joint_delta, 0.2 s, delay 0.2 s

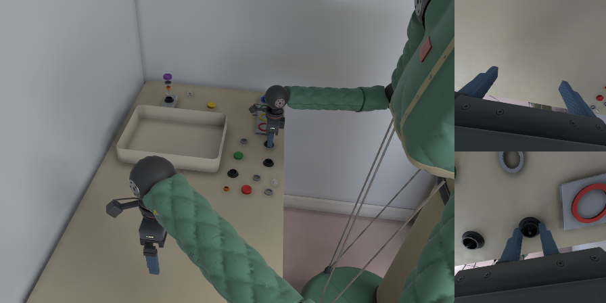R joints -15 29 -6 118 27 -97 18, 470 -360 820, 0 0 -100, 0 -100 0, 31. L joints 47 57 -54 108 68 -94 43, 716 369 1075, 0 0 -100, 0 -100 0, 110. Torso joints 916. Base. Camera 543 867 1803, 6 -75 -65, -99 -12 4

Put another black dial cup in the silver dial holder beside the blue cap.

R501501501502502497500484
